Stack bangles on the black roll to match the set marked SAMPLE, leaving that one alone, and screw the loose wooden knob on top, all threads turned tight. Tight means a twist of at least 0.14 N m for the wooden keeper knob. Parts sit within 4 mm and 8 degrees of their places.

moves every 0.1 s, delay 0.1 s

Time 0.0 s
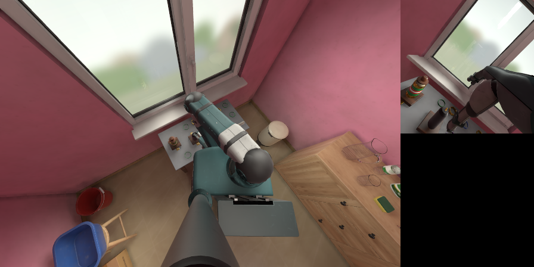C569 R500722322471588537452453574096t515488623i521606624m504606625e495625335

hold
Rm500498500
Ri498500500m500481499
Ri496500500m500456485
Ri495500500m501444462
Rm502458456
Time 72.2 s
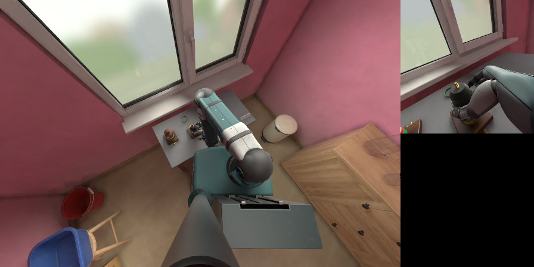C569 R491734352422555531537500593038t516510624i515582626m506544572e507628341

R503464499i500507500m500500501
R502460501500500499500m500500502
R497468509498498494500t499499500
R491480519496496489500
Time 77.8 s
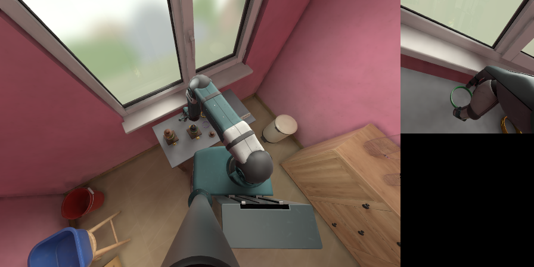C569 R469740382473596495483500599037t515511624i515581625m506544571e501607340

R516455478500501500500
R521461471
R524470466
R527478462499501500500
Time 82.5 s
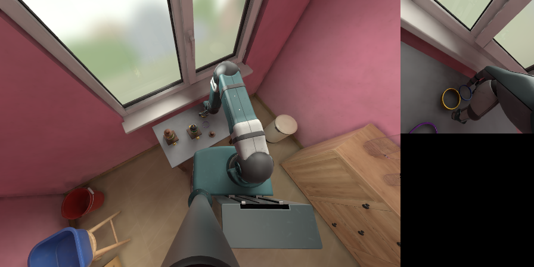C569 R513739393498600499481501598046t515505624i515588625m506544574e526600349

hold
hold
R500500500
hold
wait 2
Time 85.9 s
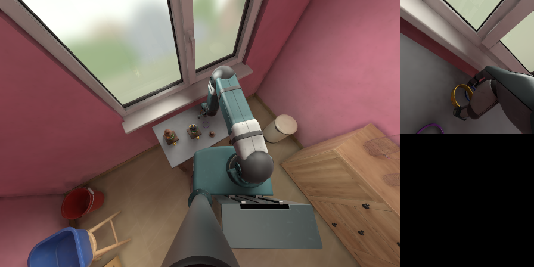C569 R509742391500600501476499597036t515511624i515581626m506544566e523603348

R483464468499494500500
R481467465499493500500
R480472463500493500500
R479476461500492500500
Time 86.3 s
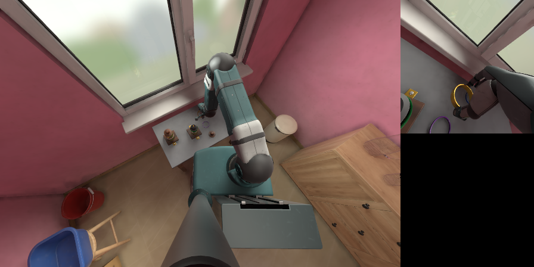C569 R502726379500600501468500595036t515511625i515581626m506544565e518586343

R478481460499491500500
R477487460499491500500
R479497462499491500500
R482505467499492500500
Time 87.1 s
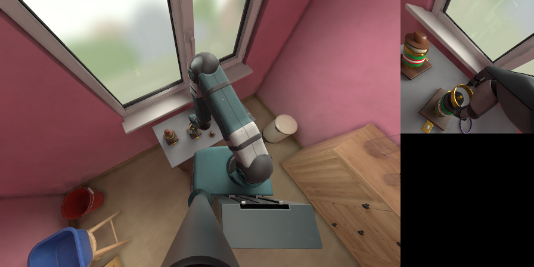C569 R489722354500600500450500586036t515511625i515581626m506544565e504582335

R499503499500500500500
hold
hold
hold
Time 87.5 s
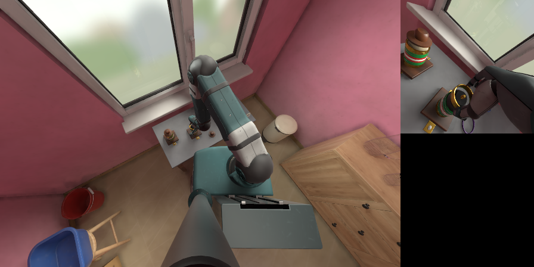C569 R489724353500600500449500586036t515511625i515581626m506544565e503584336

hold
R501504500
R501509500
R501513501499502501500
R501515500498504502500
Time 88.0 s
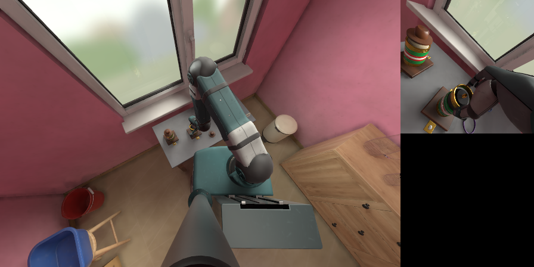C569 R489727354500600500450500586036t515511625i515581626m506544565e503585336

R501512500498507504500
R501508500498508505500
R501503501499505504500
hold
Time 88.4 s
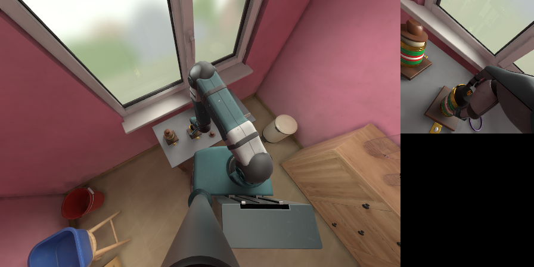C569 R489731354494600497458500591036t515511625i515581626m506544565e503591338

hold
R500500500500500500500
Rt501506500i500495500m500501499
R503500501500501500500t500502500i500498500m500500499
R508498503500503500500t500499500i500501500m500499500
R518496507499506500500t500497500i500503500m500499501
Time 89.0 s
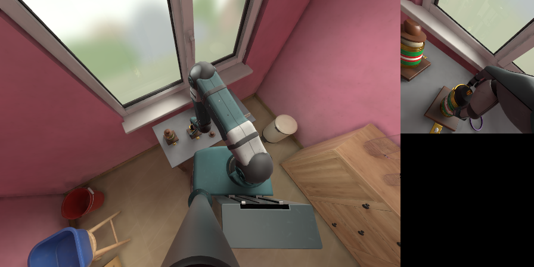C569 R489731354494600498459500591037t515511625i515581626m506544565e503591338

R527494511499509501500t499494500i500505500
R531495510499513503500t500495500i500507500m500500504
R532498506499516505500m500500506
R528501502499517507500m500500506
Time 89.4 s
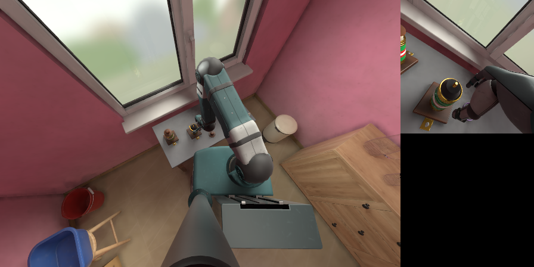C569 R497729357492600497469500595042t515507625i515585626m506543566e511590342

R525503498499516507500m500500505
R521504495499516508500
R519505493500516509500m500500502
R518506492500516510500
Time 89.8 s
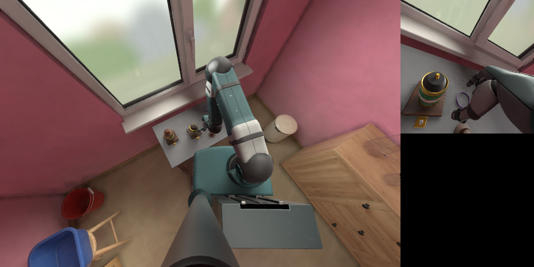C569 R508730357482598499492500600046t515505625i515588626m506543573e518593345

R517507491501516510500
R517508490501516510500
R517508490502515510500
R518508490503515510500
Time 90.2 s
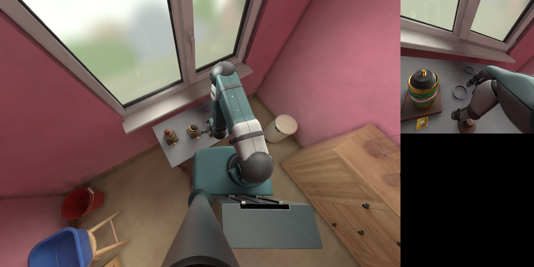C569 R515733353466594506519500598046t515505625i515588626m506543574e524601348

R518508489504515511500
R518508488504515511500
R518509488505515511500
R518510488505514510500
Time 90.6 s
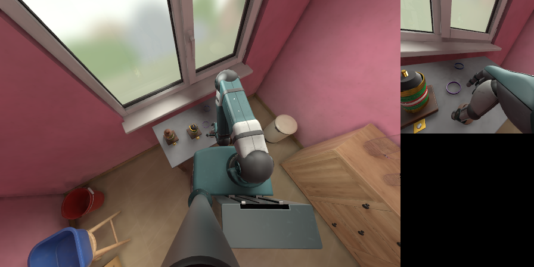C569 R521736349455587520540500592046t515505625i515588626m506543574e530613350

R518510487506514510500
R518509487507514510500
R519510487508514510500
R518510488508513510500
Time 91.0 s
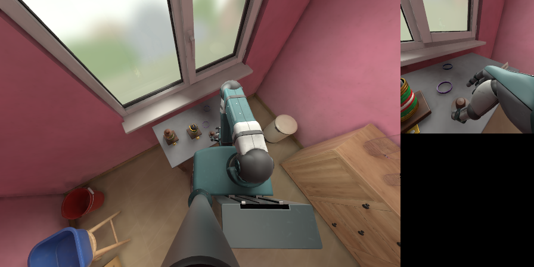C569 R528739344448577537558500582046t515505625i515588626m506543574e537627350

R516509488508512509500
R513507490506509507500
R510505493504506504500
R506503496503504502500
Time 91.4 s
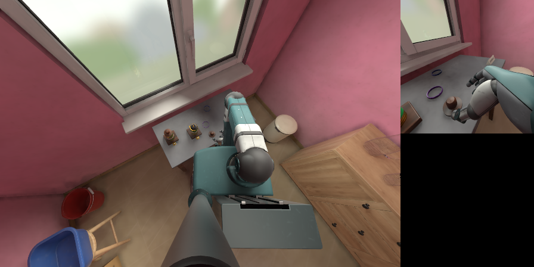C569 R534742340447567552570500572046t515505625i515588626m506543574e544641346

R503502498502502501500
hold
R501500500
hold
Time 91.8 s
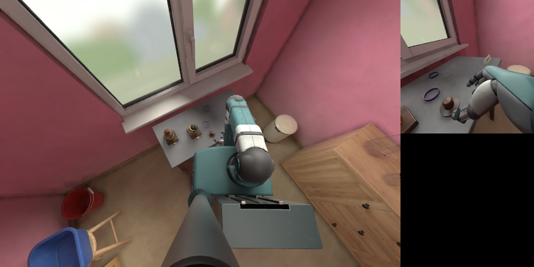C569 R536743339447563557573500568046t515505625i515588626m506543574e546645345

hold
hold
R494501505500498501500t500511500i500491500
R488503510500496501500
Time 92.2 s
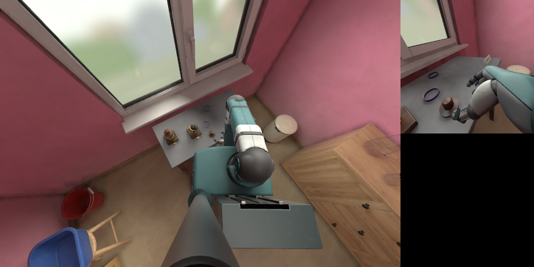C569 R536743339447563557573500568045t515506625i515588626m506543574e546645345

R483505515500494500500t500510500i500491500
R482506517500493500500t500500499i500500499
R483509515500494500500t500505499i500495499m500500499
R486513512500495500500t500502500m500500501
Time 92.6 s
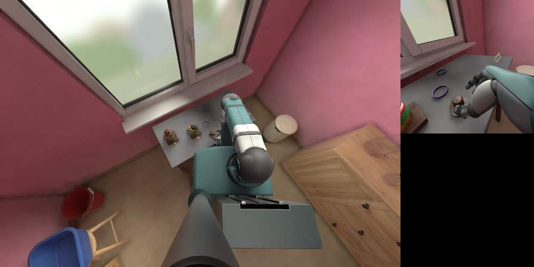C569 R529746345442563552567500574032t515515624i515580625m506543574e539643346

R492515507t500499500i500499500
R497514503t500503500i500496500m500500499
R499508500t500499500i500501500m500501500
R500503500t500504500i500496500m500500499
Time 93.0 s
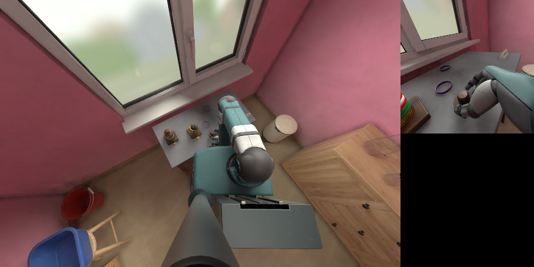C569 R526751348440562550564500577027t515518624i515575625m506543574e536645344

Rt500501500i500500501m500500501
hold
Rt500504500i500495500
Ri500493499
Rt500504500i500493499
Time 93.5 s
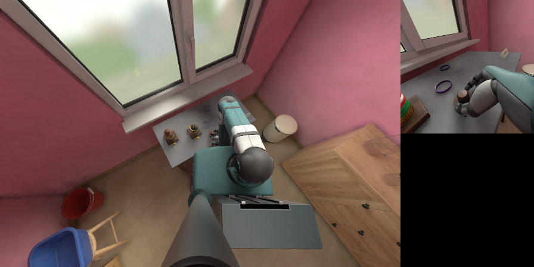C569 R526752348440563550564500577023t515521624i515573626m506543574e536646344

Rt500504500i500495500
Ri500496500
Rt500504500i500496500
Rt499500500i500499500
Rt500504499i501495499m500500499
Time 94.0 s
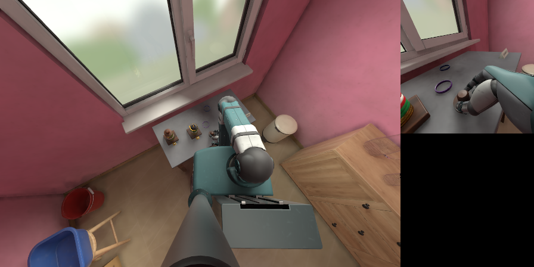C569 R526752348440563550564500577016t515524624i515567626m506543574e536646344

Rt500508498i501491498m500500497
Rt501510498i501490497
Rm500500497
Rt501511498i501490497m500500497
Rm500500497
Rm500500497
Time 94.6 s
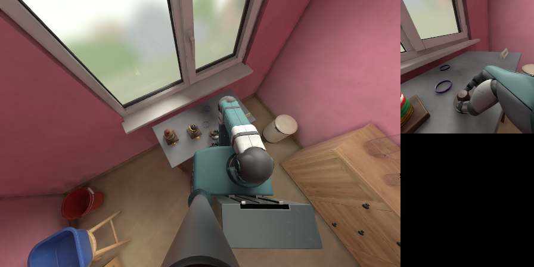C569 R526752348440563550564500577014t515525624i515565625m506543570e536646344

hold
R500498500m500500497
R500491500
R499482500m500500497
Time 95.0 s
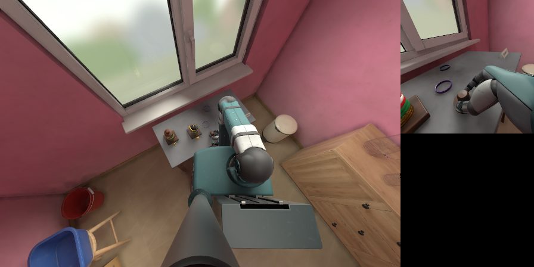C569 R526751348440563550564500577014t515525624i515565625m507544567e536645344

R496471503500499500500
R492462506500497500500
R486458511500495500500m500501498
R479459514500494500500
